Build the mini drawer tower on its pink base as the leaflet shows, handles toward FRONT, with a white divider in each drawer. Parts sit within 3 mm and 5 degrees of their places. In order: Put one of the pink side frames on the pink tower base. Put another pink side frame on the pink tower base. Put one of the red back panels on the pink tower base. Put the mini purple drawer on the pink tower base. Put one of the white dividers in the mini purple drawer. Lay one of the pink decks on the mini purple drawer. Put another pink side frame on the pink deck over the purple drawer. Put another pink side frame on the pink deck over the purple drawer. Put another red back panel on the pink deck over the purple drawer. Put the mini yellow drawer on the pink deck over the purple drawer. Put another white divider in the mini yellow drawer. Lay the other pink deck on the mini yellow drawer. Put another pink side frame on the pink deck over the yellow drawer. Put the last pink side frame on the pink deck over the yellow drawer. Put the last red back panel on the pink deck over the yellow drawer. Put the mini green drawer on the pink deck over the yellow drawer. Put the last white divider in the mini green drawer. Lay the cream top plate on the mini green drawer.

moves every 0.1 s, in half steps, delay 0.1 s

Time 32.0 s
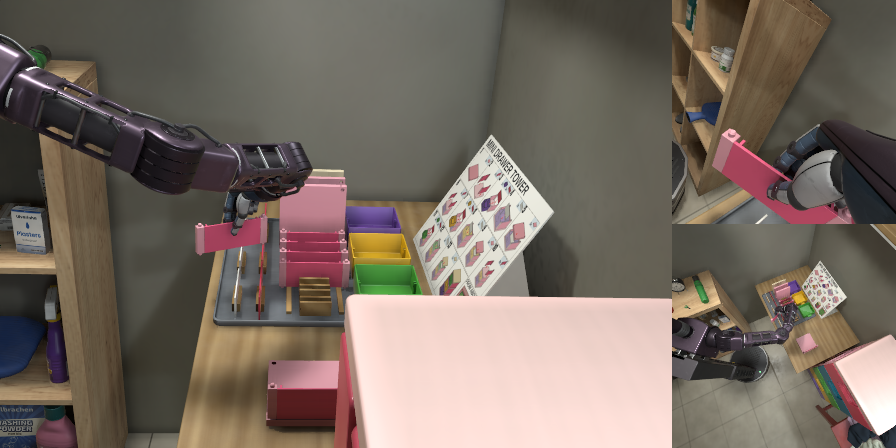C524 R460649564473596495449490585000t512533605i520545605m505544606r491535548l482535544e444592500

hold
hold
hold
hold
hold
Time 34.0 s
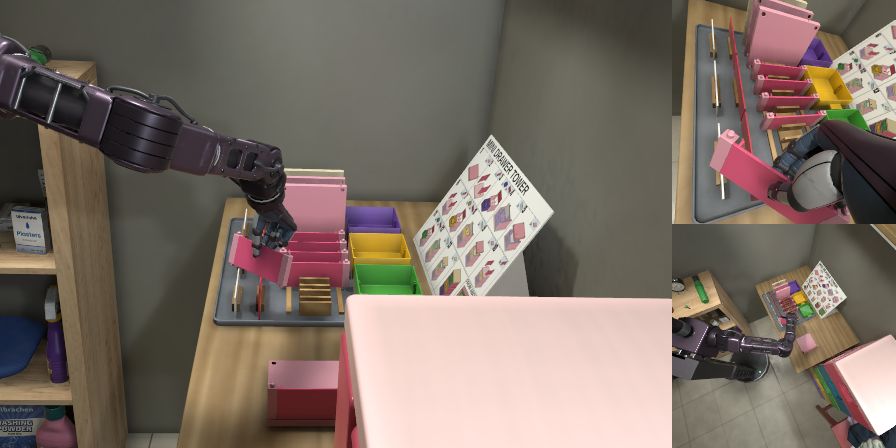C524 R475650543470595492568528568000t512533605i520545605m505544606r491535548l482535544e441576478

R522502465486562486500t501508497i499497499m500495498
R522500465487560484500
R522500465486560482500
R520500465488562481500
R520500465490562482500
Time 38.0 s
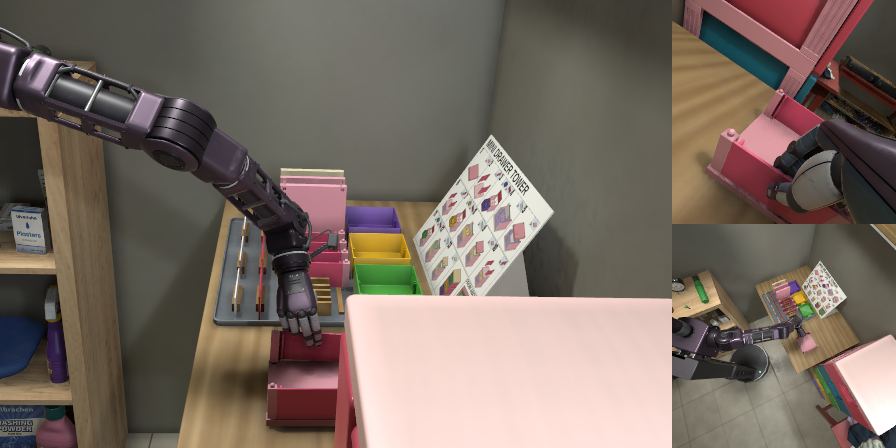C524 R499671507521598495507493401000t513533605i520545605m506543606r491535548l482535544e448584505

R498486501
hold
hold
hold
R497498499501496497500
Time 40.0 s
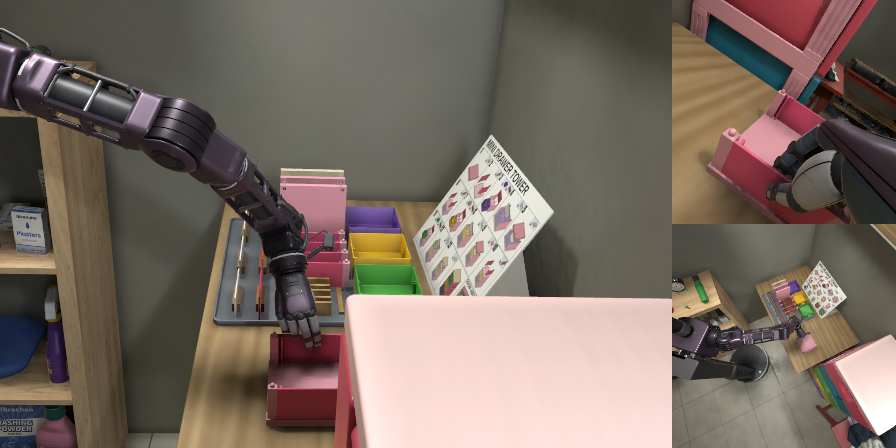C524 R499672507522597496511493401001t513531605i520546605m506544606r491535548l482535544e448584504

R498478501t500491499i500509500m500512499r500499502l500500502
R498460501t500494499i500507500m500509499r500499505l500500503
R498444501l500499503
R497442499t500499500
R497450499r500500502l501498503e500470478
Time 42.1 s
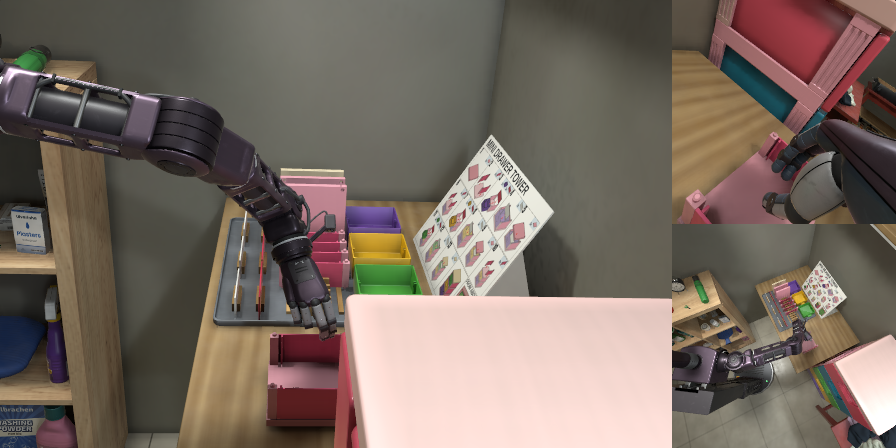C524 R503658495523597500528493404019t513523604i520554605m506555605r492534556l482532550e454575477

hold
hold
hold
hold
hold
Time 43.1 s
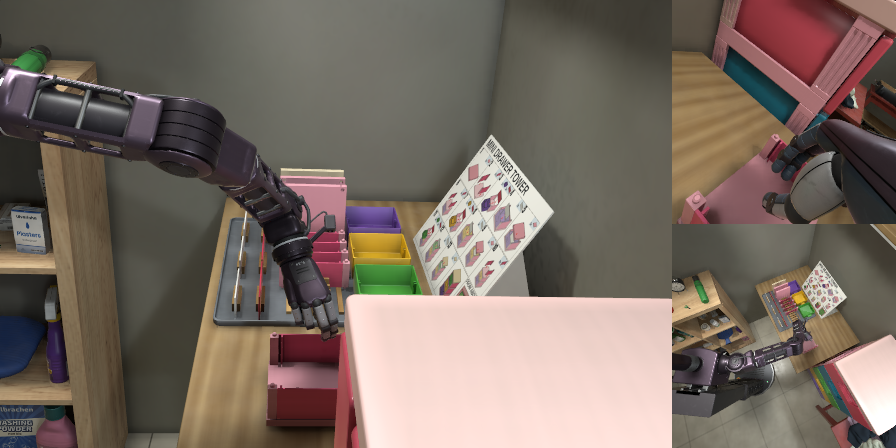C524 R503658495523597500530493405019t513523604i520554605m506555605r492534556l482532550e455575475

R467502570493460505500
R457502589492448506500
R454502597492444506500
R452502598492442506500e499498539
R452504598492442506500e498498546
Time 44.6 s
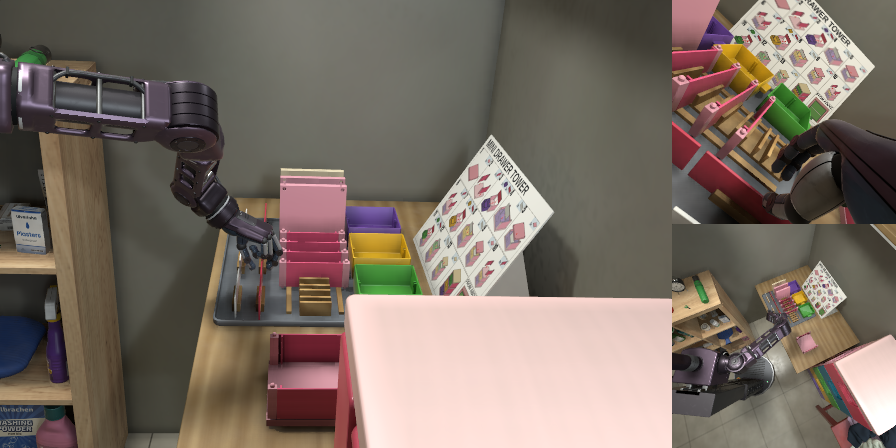C524 R473665558514599500599486505019t513523604i520554605m506555605r492534556l482532550e450578507

hold
hold
hold
hold
R500516500
R500532500
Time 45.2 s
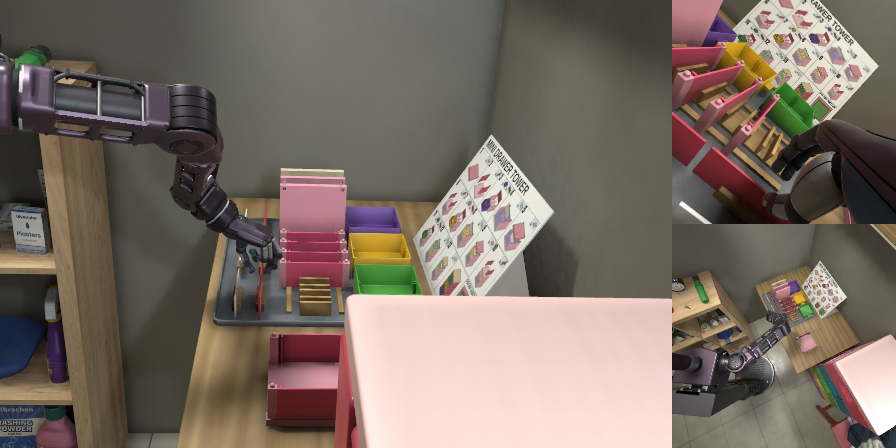C524 R473666558513599500599487505019t513523604i520554605m506555605r492534556l482532550e449579507

R499542498502500499500
R497538499e490536502
R497524499e494528496
hold
hold
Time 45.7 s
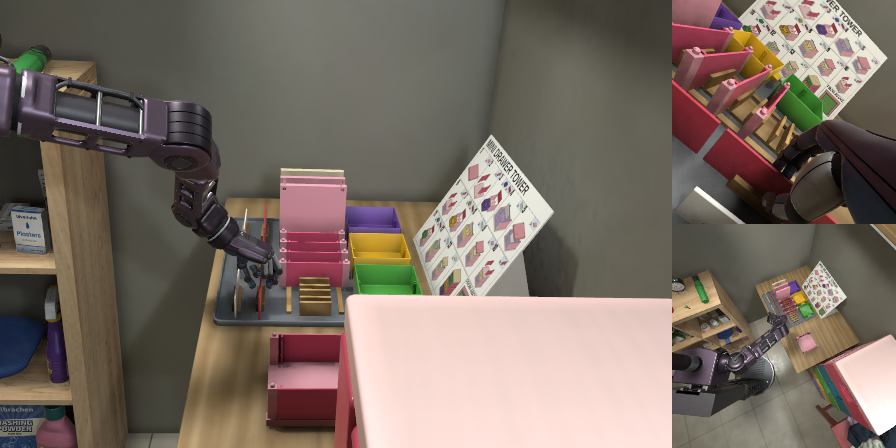C524 R473675558514599501599486505019t513523604i520554605m506555605r492534556l482532550e447587509

hold
Rt500504500i500496500m500496500
hold
Rt500504500m500495500
Rt500504500i500496500m500495500
Rt500504500i500496500m500495500
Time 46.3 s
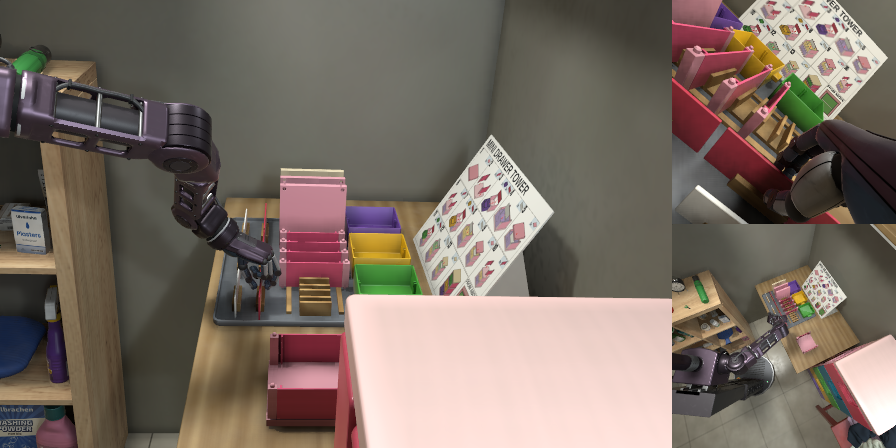C524 R473675558514599501599486505012t513527604i520551605m506551605r492534556l482532550e447587508

Rt500504500i500496500m500495500
Rt500504500i500496500m500495500
Rt500504500i500496500m500495500
Rt500504500i500495500
Rt500503499i500499500m499498499
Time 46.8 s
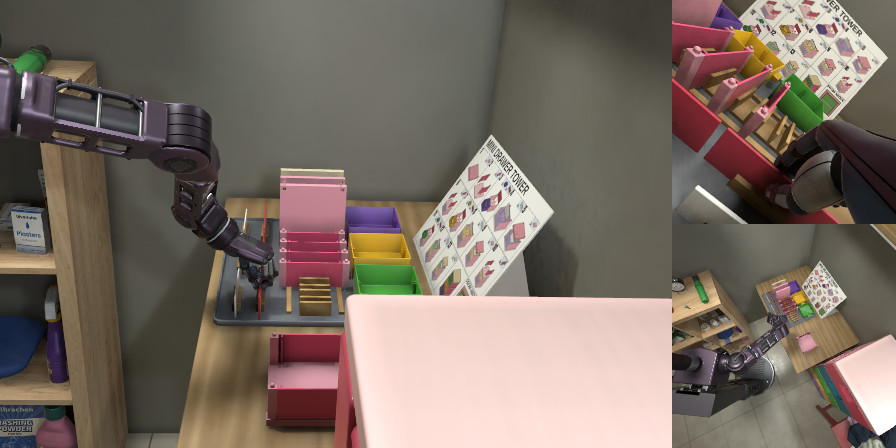C524 R473675558514599501599486505001t513531605i520546605m506545606r492534556l482532550e447587508

Rt501508497i499498499m499497498r500500498l500501498
Rl501500498
R499496498t501509497i499496498m500495498r500500497
R497476499l501500498
R498452501r500500498
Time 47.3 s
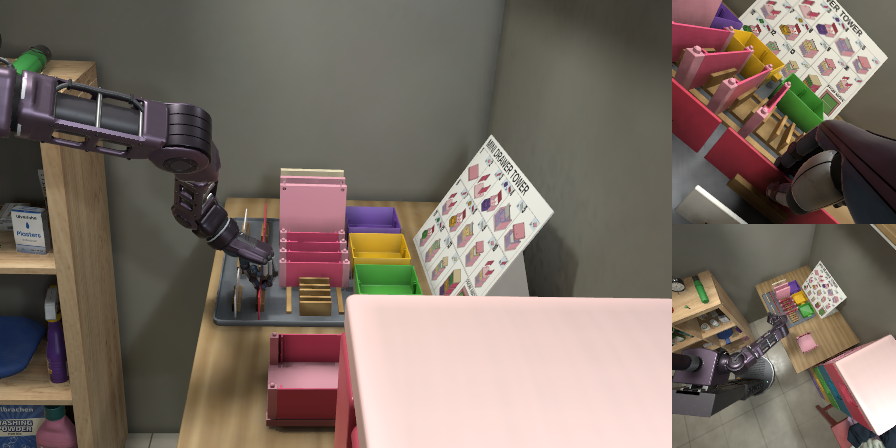C524 R473675558514599501599486505000t513533604i519545605m506544606r492534554l483533548e447587508

R498420501t500508498r500500498l500500498
R497404499e523444471
R497430499r500500498l500500498e515454483
R497472499e505482496
hold
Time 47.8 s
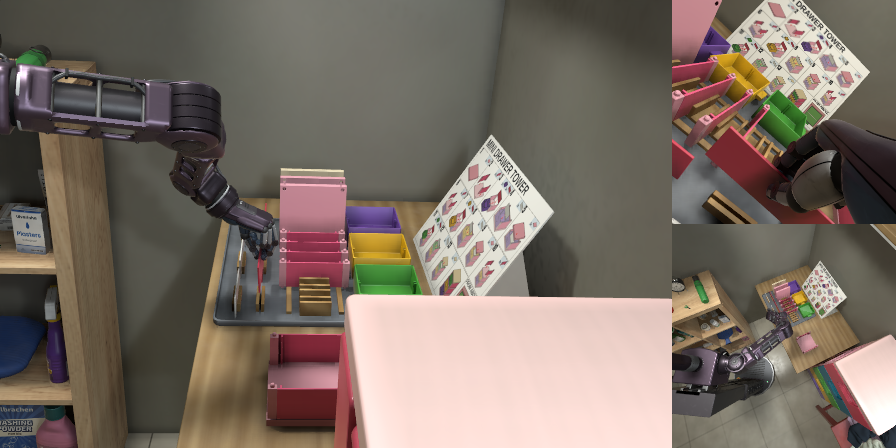C524 R473658558514599502599486505000t513532605i520544605m506544606r492534551l482533546e452576503

R498500501r500501498l500501499
hold
R500484496
R504460488
R521452461
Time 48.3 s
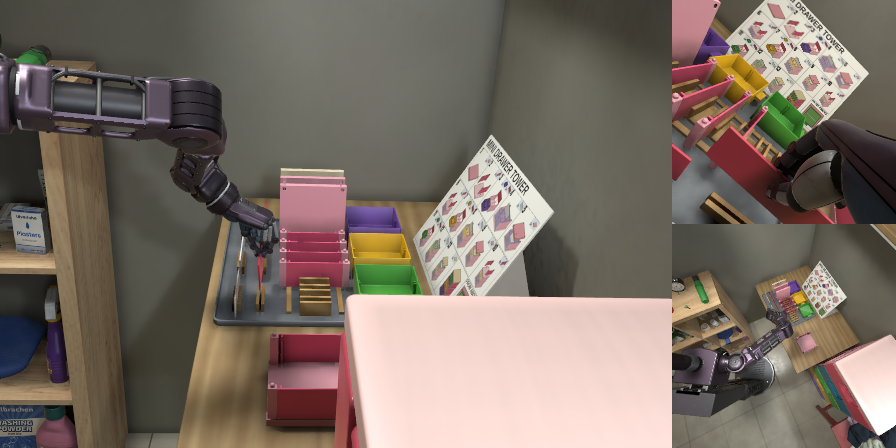C524 R474656558514599501599486505000t513532605i520544605m506544606r492535549l482534544e452575502

R542466424498500501500
R557486394497500503500e517480400
R563496382
R562498385499500503500
R564498384498500501500
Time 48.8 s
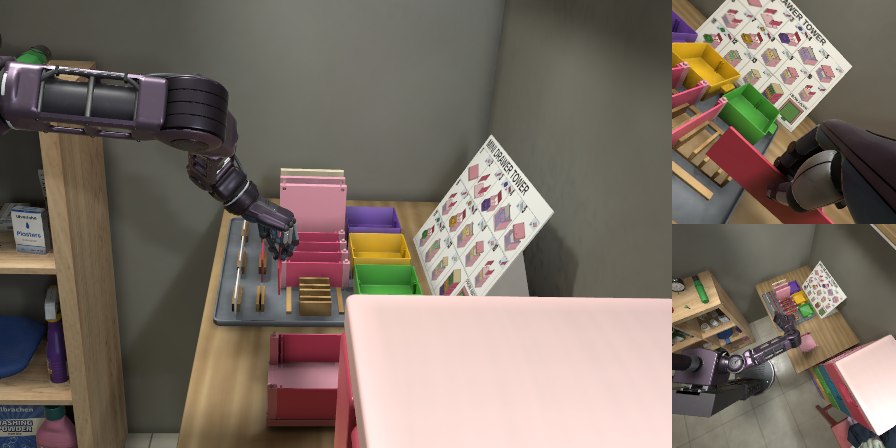C524 R485650539512599500599488505000t513532605i520544605m506544606r492535548l482534544e456570482

R563498387496498502500
R564498384t501509497i500497499m499495497r500501500l500501500
R563498387499500503500
R564498384499500503500
R559506393
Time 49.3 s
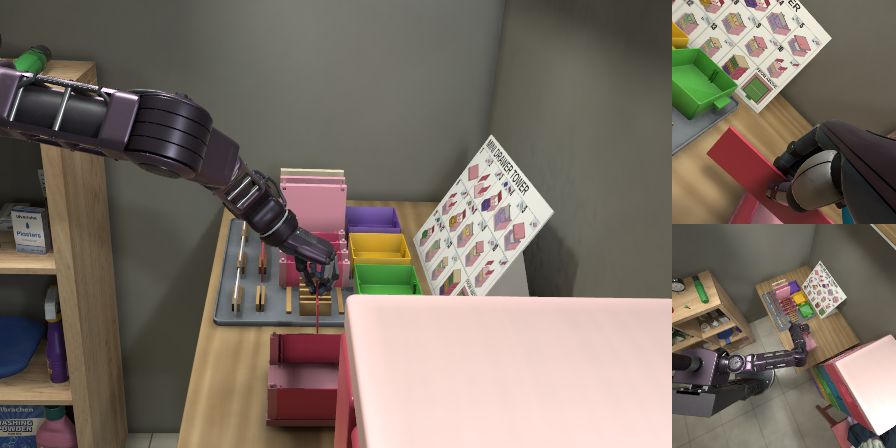C524 R502650509510599498599490506000t513532605i520544605m506544605r492535549l482535544e453569457

R550518407498500501500
R536526435
R515528470498500501500
R502520495
R499510503
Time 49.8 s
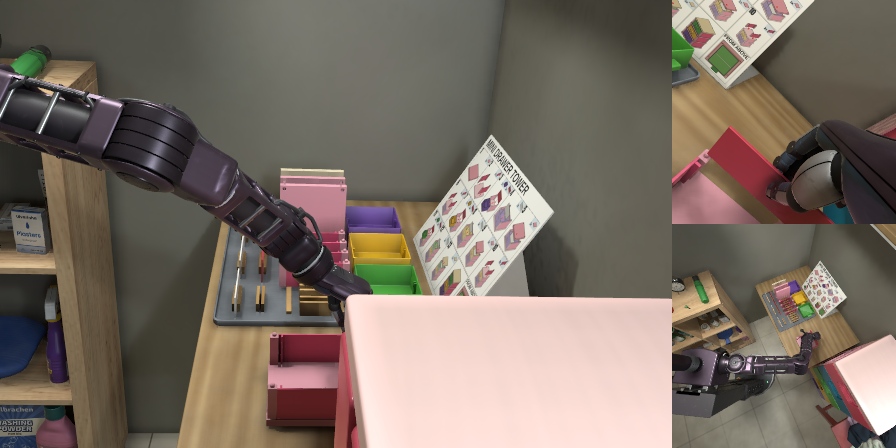C524 R513655489508600497599492507000t513533605i521545605m506544605r492535549l482535544e450570450

hold
hold
hold
R496502502503496501500
R496504502504494505500
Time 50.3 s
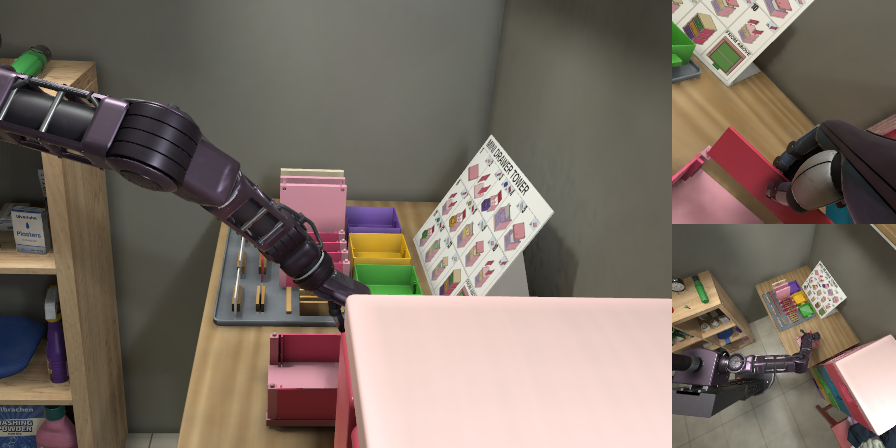C524 R514656489508600497599492507000t513533605i521545605m506544605r492535549l482535544e451570452

R497504499
R498504501
R498506501502500499500
R498508501
R498512501
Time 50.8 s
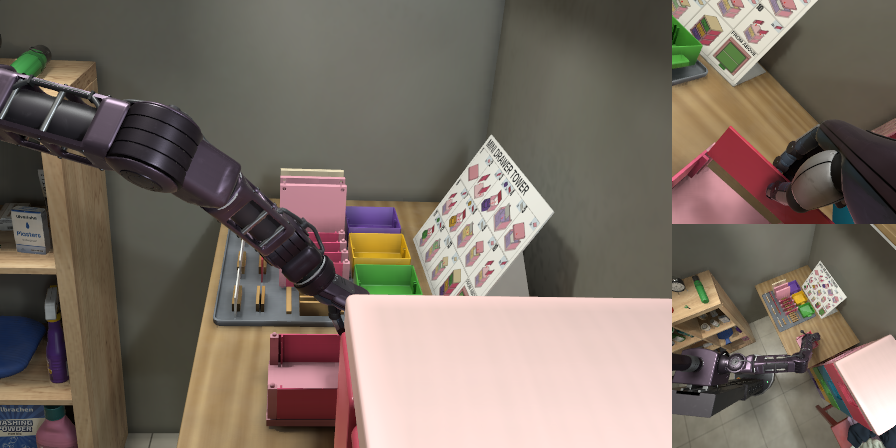C524 R513658489506600500599494509000t513533605i521545605m506544605r492535549l482535544e451571452

R498512501
R499508503
hold
hold
R496498500
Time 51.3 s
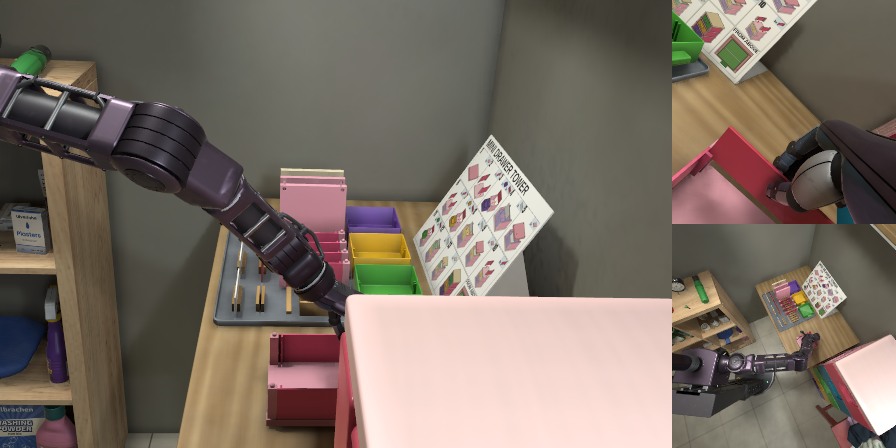C524 R514660490506600500599494509000t513533605i521545605m506544605r492535549l482535544e451571454

hold
hold
R500504500498500501500
R501512502
R499526503
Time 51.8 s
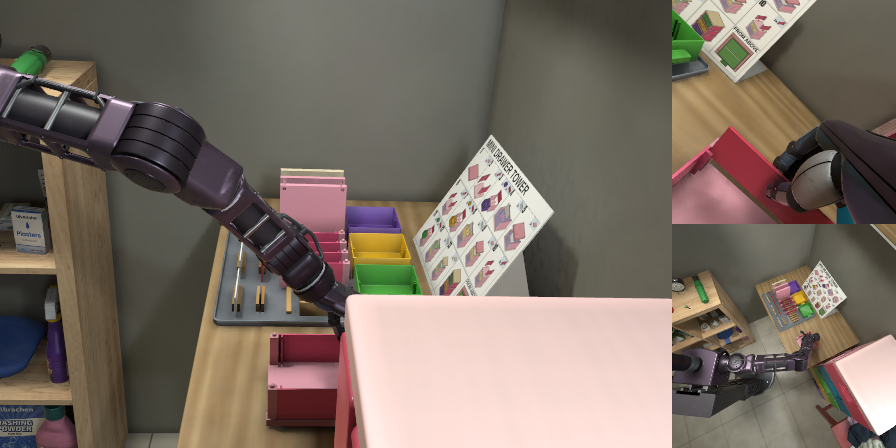C524 R513661489506600499599494509000t513533605i521545605m506544605r492535549l482535544e451571454

R498534501e506522524
R498536501
R498534501
R499526503
R498518501
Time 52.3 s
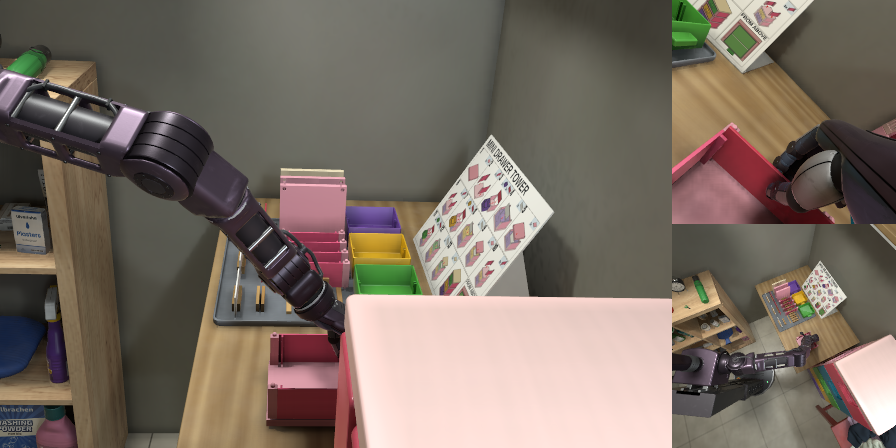C524 R514670490506600499599494509000t513533605i521545605m506544605r492535549l482535544e453576459

hold
hold
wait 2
R498500501t500507498m499497499
Rt500502500i500499500m500499500
R498494501t500499500i500501500m500501500
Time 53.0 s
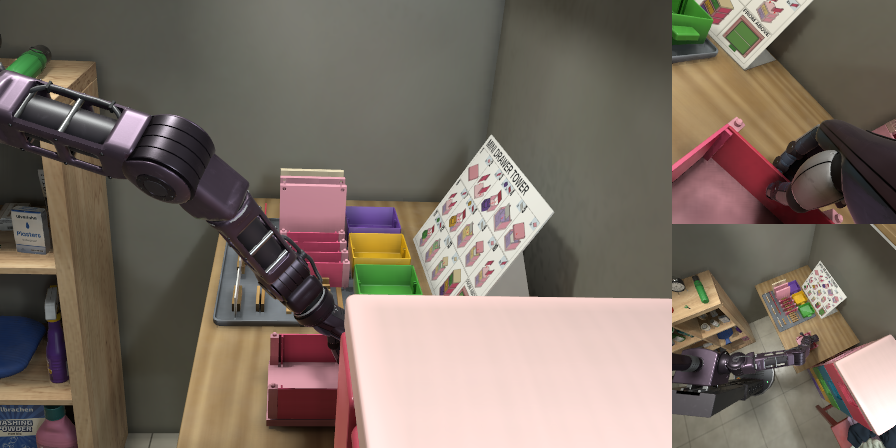C524 R514671490506600499599494509000t513533605i521545605m506544605r492535549l482535544e453577461

R498482501t500497500i500503500m500503500
R498460501t500495499i500505499m500505499
R493442505500498500500t500486499i500514500m500515499r500499502l500500501
R479440533500484500500t500489499i500512500r500499504l500498504
R461452566500468500500m500509500r500499503
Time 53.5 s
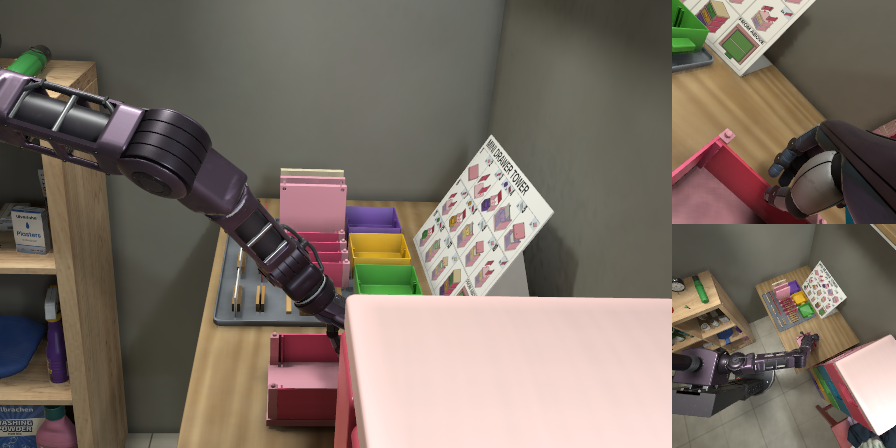C524 R513664490506600499599494509011t513527605i521550605m506550605r492535549l482535544e452574456

R443472596502454499500t500498500i499503500l500500503
R434488612502444499500r500500502l500500501
R429498621502440499500l500500501
R429500621504442498500
R429500621504442498500r500500502l500500501
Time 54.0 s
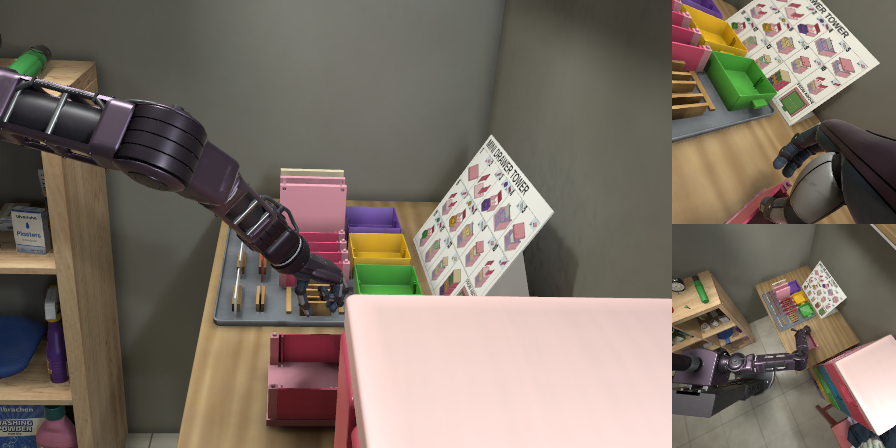C524 R500658513507600502588493547028t513519604i520559605m506559605r492534553l482533548e452572456

R430500618502442499500l501500501e514504559
R429498621502440499500l501500501e515502572
R429498621504440498500e513500577
R430500618504442498500
R433498615504444498500
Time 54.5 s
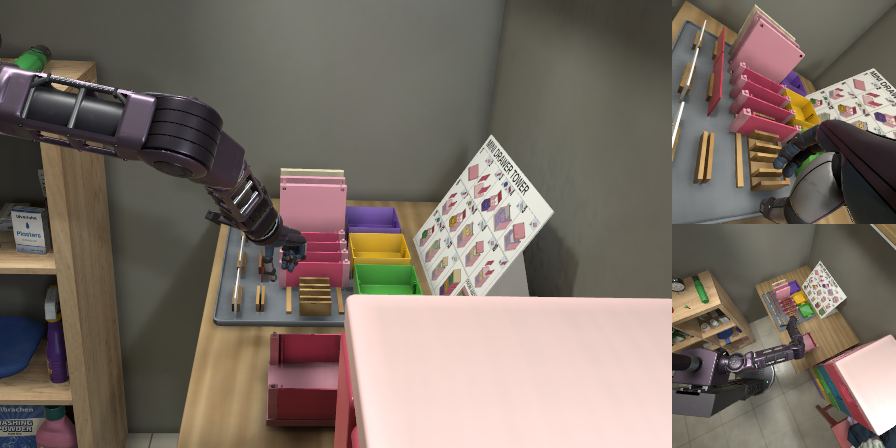C524 R482658544505600508552491585027t513519604i520559605m506559605r492534555l482533550e455573471

R448500589502456499500
R465502560502470499500
R482500529502486499500
hold
hold
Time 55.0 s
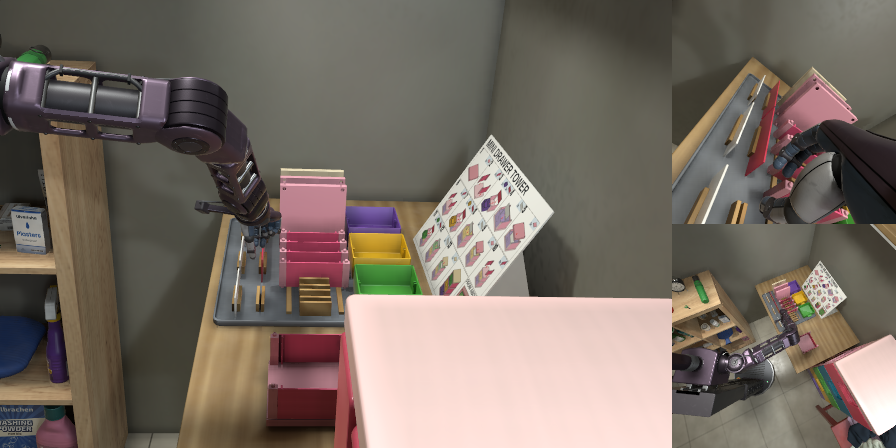C524 R471658564503599511521489597027t513519604i520559605m506559605r492534555l482533550e455572489

hold
hold
B503499500
B510496498
B520492497
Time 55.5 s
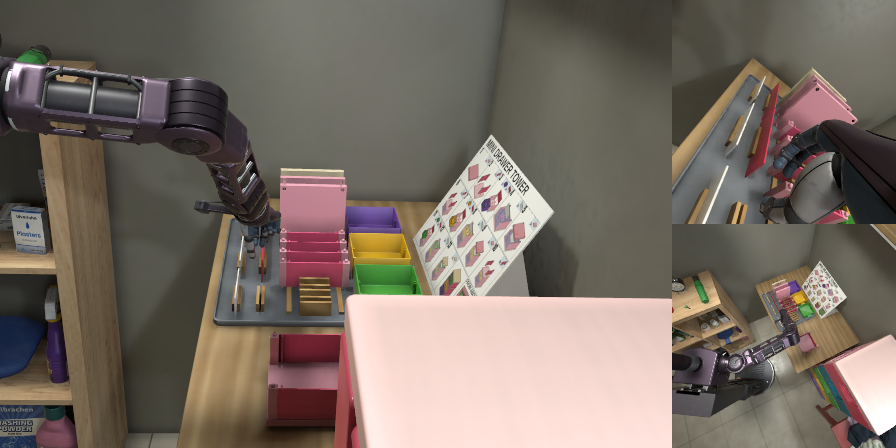C524 R471658564503599511521488597027t513519604i520559605m506559605r492534555l482533550e455572489

B530488495
B539485494
B547482493
B553479492
B557477491
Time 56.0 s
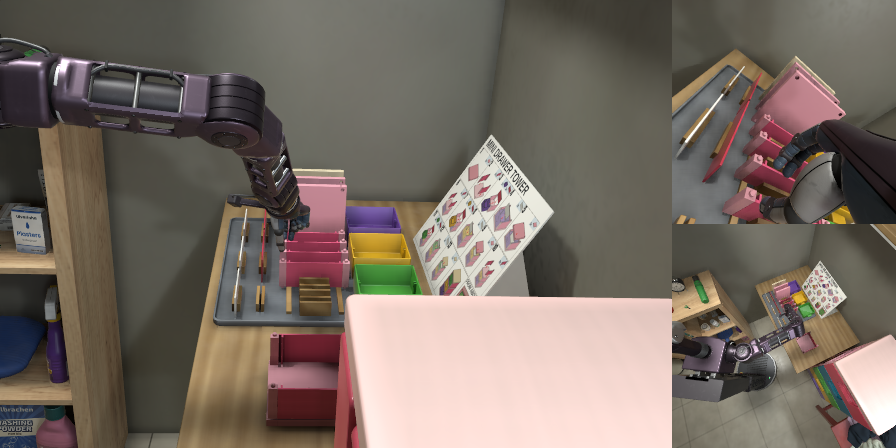C524 R486658574503599511523488597027t513519604i520559605m506559605r492534555l482533550e470572499

R498500501 B560475490
B562475490
B560476490
B557477491
R496496500500498500500 B552479492
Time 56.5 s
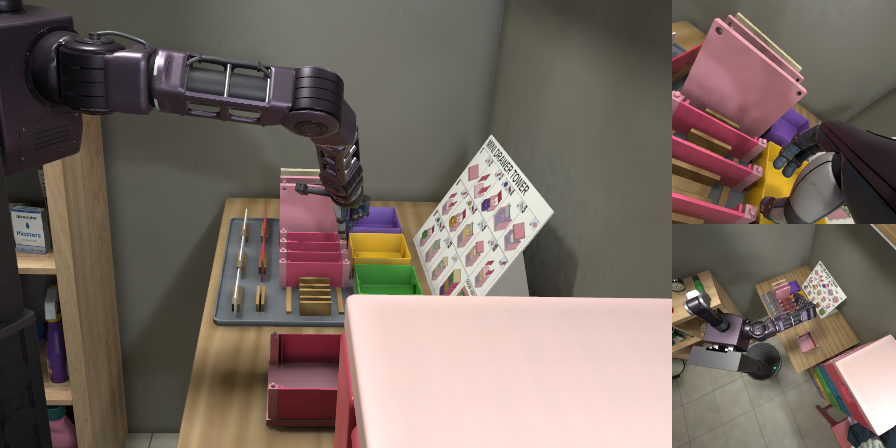C524 R517659591504599511527488596027t513519604i520559605m506559605r492534555l482533550e497572516

B545482493
R495496498500500500500 B538485494
B529489495
B520493497
B509497499
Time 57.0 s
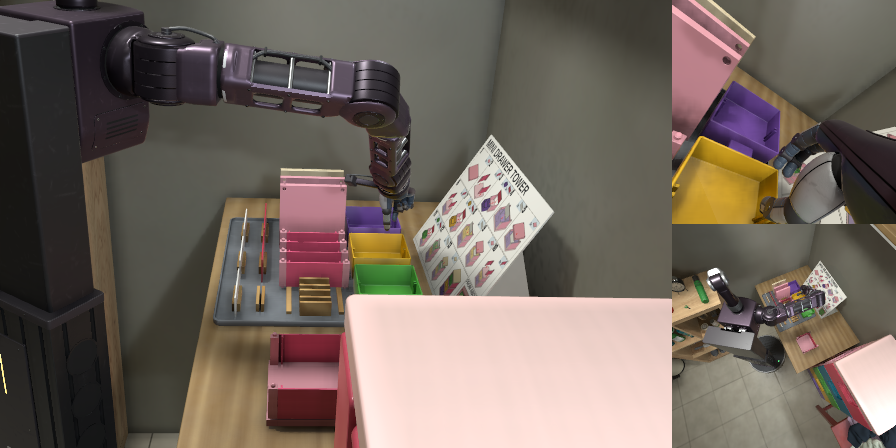C524 R539659602503599511529489595027t513519604i520559605m506559605r492534555l482533550e517572528

hold
hold
hold
hold
hold
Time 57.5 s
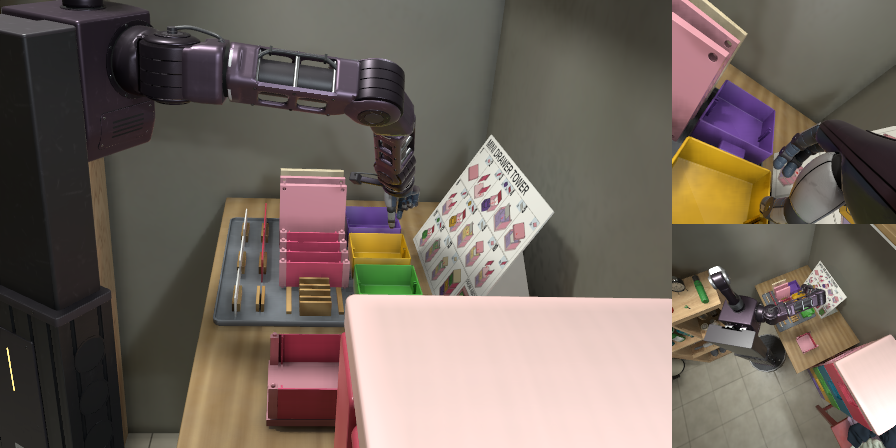C524 R540658603504599511529488595027t513519604i520559605m506559605r492534555l482533550e519572530

hold
hold
hold
hold
Re500508494
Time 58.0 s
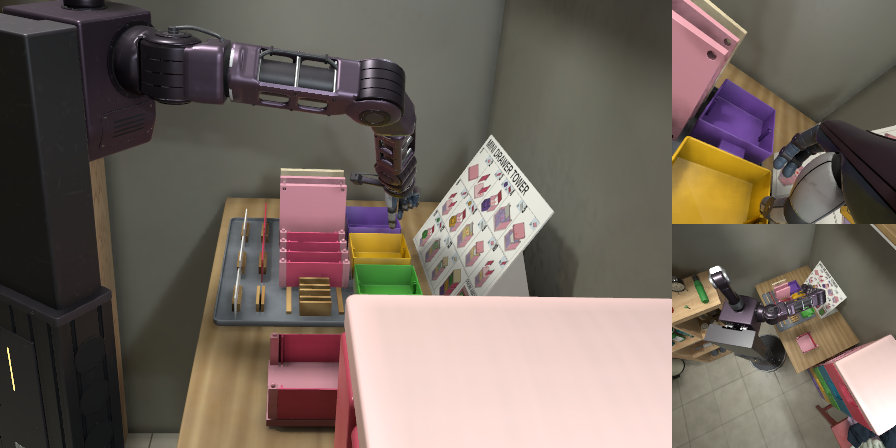C524 R540658603503599511529489595027t513519604i520559605m506559605r492534555l482533550e519572530

hold
Re499516487
Re498516486
Re498520484
Re496526480
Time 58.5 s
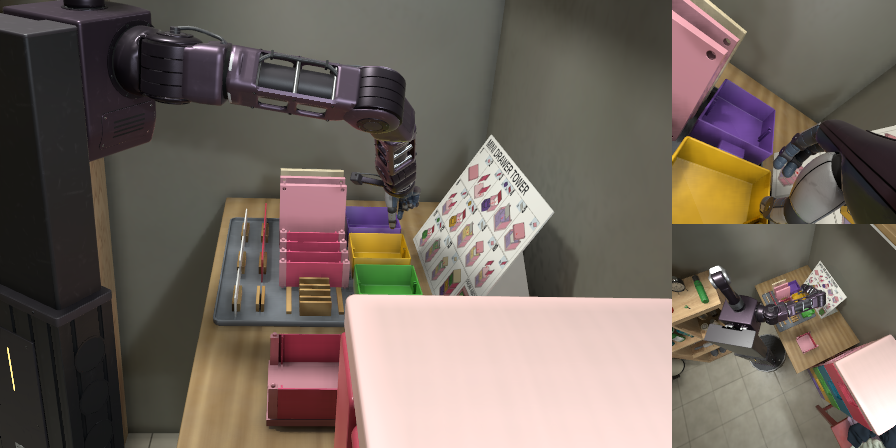C524 R541658603503599511529489595027t513519604i520559605m506559605r492534555l482533550e519575527

Re494532476
Re493536479
Re492536482
Re490538480
Re490536480
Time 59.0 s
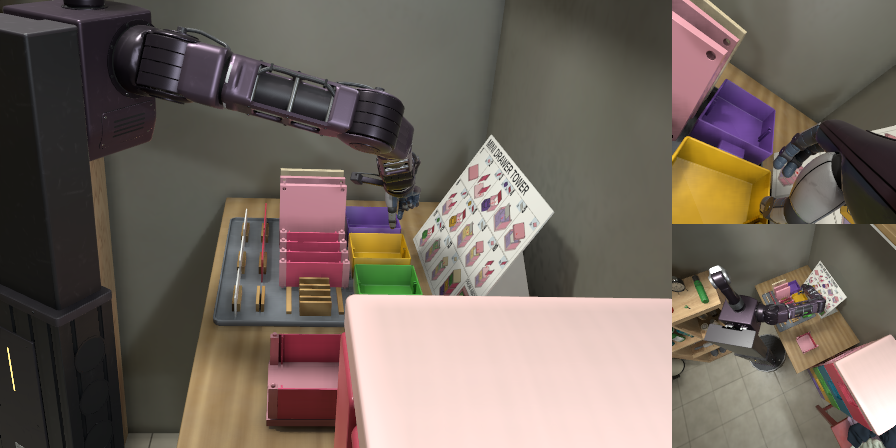C524 R541658604503599511529489595027t513519604i520559605m506559605r492534555l482533550e517582522

Re489536483
Re487538484
Re484542487
Re482544488
Re479546491
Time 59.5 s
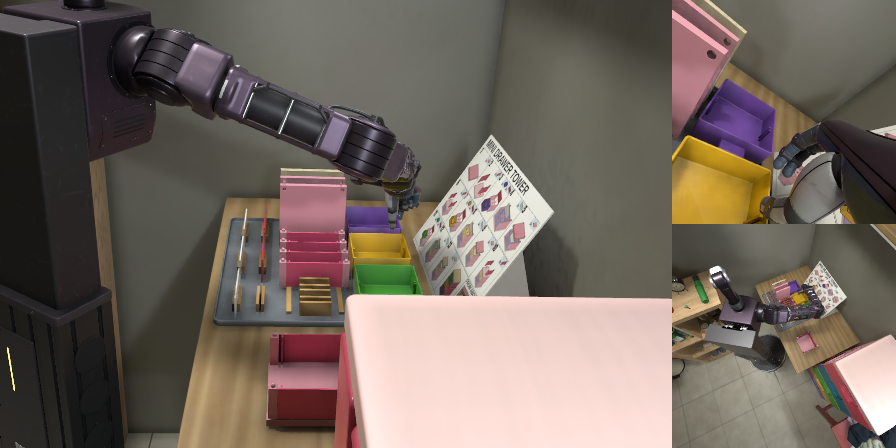C524 R541658603503599511529489595027t513519604i520559605m506559605r492534555l482533550e514592518

Re477548492
hold
hold
Re496506500
hold
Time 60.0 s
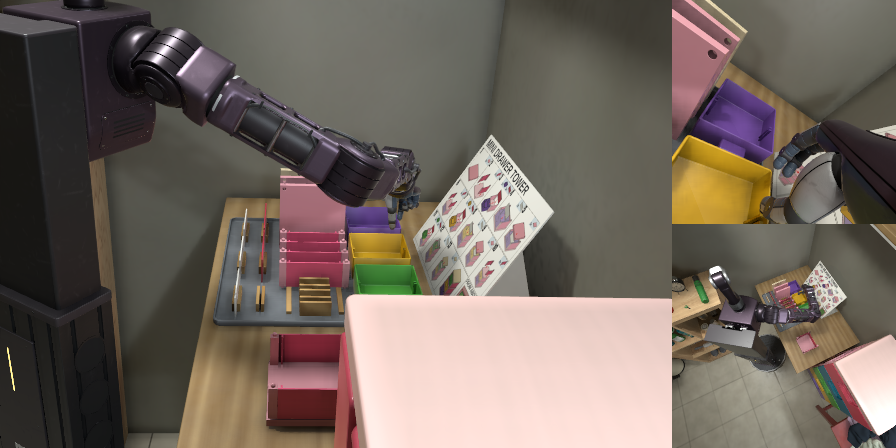C524 R540659603503599511529489595027t513519604i520559605m506559605r492534555l482533550e510600516

hold
R498500501501500497500
R492502508507496491500
R488502518516492480500
R480506535523484471500
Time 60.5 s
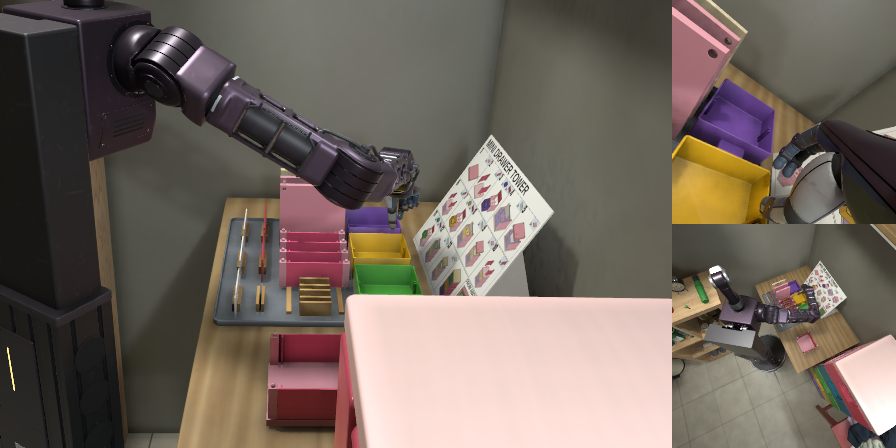C524 R540659604506599513527486595027t513519604i520559605m506559605r492534555l482533550e509602516

R471510549524476468500
R465514567509468485500
R469516576490466506500
R481516569476472521500
R486520549472480527500
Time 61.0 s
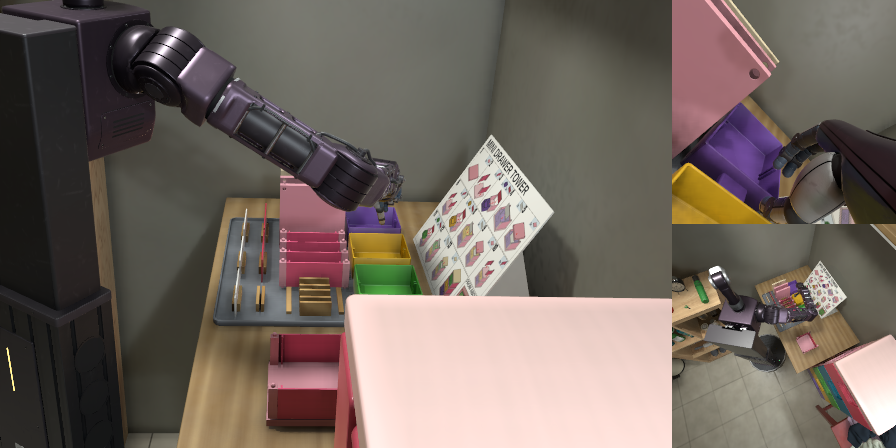C524 R534662618515596525504474597027t513519604i520559605m506559605r492534555l482533550e509604525

R487522527480488519500
R490520508
R496512500
hold
hold
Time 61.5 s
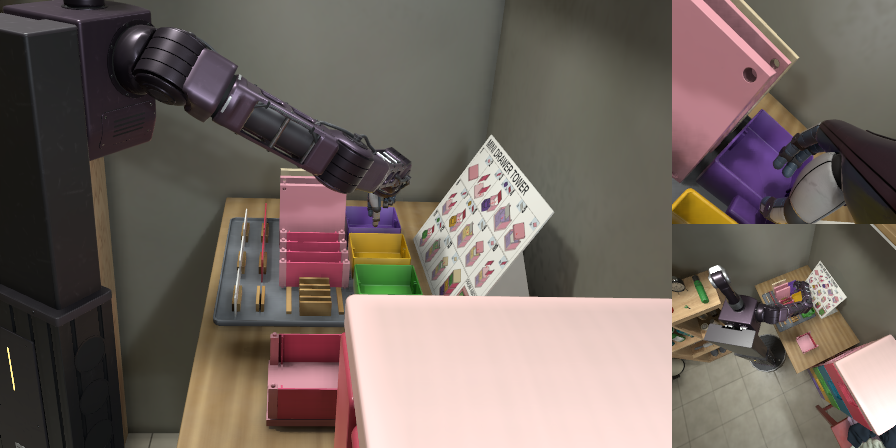C524 R532667624500599512496488599027t513519604i520559605m506559605r492534555l482533550e507604540

hold
R497512499501498502500
R497526499
R497528499
R497520503
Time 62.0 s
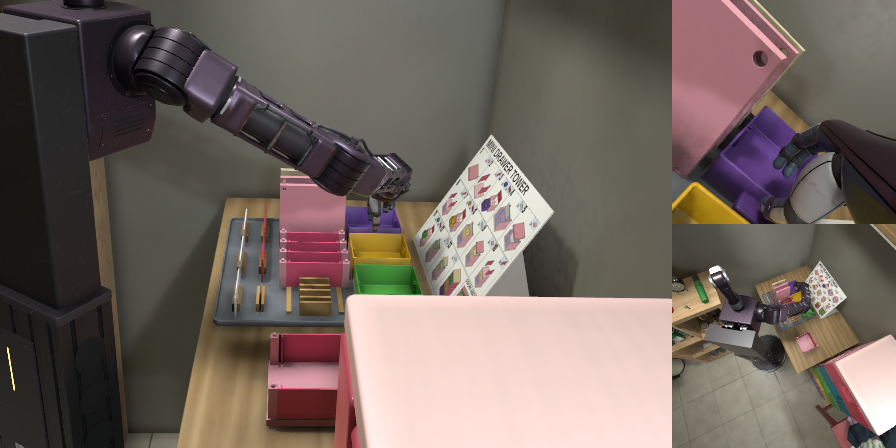C524 R532671624499599513496487599027t513519604i520559605m506559605r492534555l482533550e506606541

R498510516
R496502528
R498498520
R497498503
R500498480t499501500
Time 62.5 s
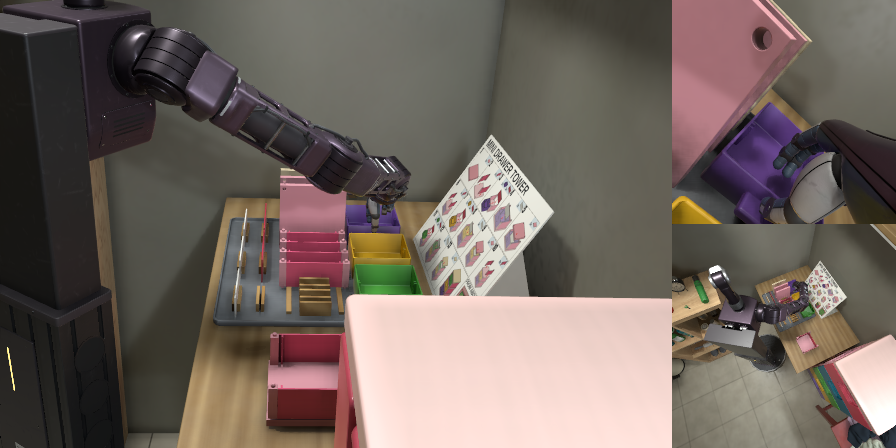C524 R532673628499599513496487599028t513518604i520559605m506559605r492534555l482533550e504608547

R499500466
R499506472
R497512488
R497516499
R496518500
